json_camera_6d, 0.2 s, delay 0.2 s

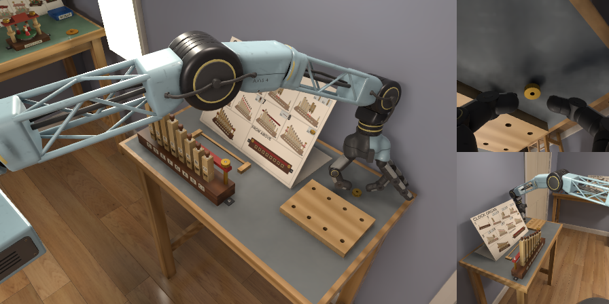R 359 102 1021, 1 88 48, 99 7 -15, 36, tips 0 -31 158, 30 124 157, 0 29 160, -30 122 159. Camera 796, 0 -73 -68
{"arm": {"position": [0.359, 0.102, 1.021], "rotation": [0.161, -0.472, 0.867, 0.987, 0.069, -0.146], "gripper": 0.036, "thumb": [0.000, -0.031, 0.158], "index": [0.030, 0.124, 0.157], "middle": [0.000, 0.029, 0.160], "ring": [-0.030, 0.122, 0.159]}}

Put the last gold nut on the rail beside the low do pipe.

{"arm": {"position": [0.359, 0.110, 1.029], "rotation": [0.161, -0.473, 0.866, 0.987, 0.068, -0.146], "gripper": 0.031, "thumb": [0.000, -0.027, 0.158], "index": [0.030, 0.125, 0.157], "middle": [0.000, 0.025, 0.160], "ring": [-0.030, 0.124, 0.157]}}
